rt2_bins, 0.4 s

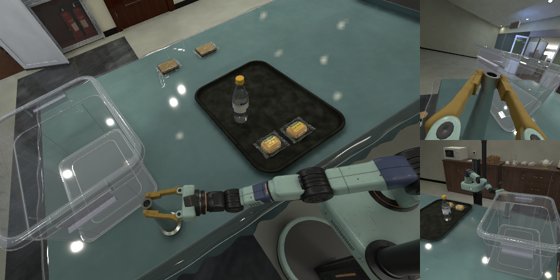R 277 599 229, 33 93 14, 94 -34 1, 27. Camera 21 449 756, 58 -11 -81, -38 -91 -14

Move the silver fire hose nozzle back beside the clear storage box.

0 128 128 128 127 128 128 83
